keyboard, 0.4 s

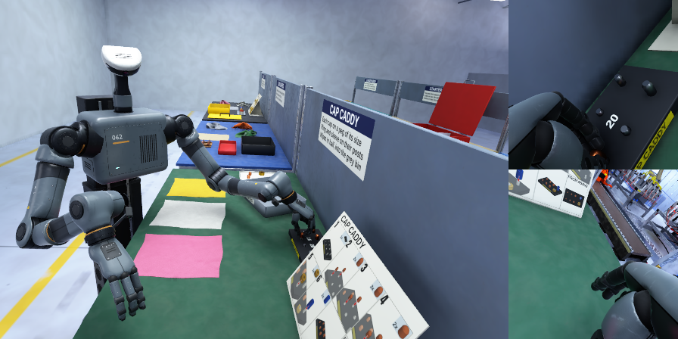R -277 535 581, 0 100 0, 74 0 -67, 96, tips 17 -13 122, 29 106 123, 6 107 125, -18 107 121. L 225 611 1032, 4 100 3, -97 3 24, 7, tips 17 -35 124, 25 -59 124, 6 -60 125, -14 -42 56. Base. Camera 665, 2 33 94, 100 -6 0

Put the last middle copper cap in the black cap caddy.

L> f9 x7
